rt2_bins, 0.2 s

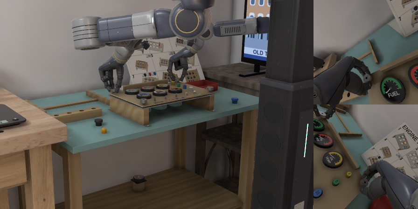R 577 -157 93, -1 0 -100, 89 46 0, 17, tips 15 31 124, 24 62 125, 5 63 125, -10 42 56, -22 42 51. L 577 162 92, 0 1 -100, -99 -16 0, 17, tips 16 -30 124, 24 -61 125, 7 -63 125, -10 -43 56, -22 -42 51. Base. Camera -844 1020 500, 77 -58 -27, -60 -80 1

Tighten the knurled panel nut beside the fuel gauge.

0 128 128 128 127 127 69 249 128 128 128 128 128 128 128 128 128 128 128 128 128 128 128 128 128 128 127 129 68 249 128 128 128 128 128 128 128 128 128 128 128 128 128 128 128 128 128 128
